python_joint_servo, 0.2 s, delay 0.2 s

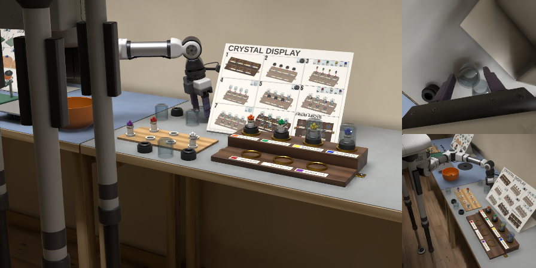R joints -26 84 90 100 101 82 151, 737 -240 836, 13 -13 -98, -71 -71 0, 64. Torso joints 611. Base. Camera -1150 -721 1355, 93 24 -29, 25 -97 0
arm.servo_j([-0.453, 1.461, 1.570, 1.750, 1.768, 1.434, 2.627])
arm.gripper.move(0.064)
torso.move(0.611)
base.move(0.000, 0.000, 0.000)

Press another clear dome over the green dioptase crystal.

arm.gripper.move(0.035)
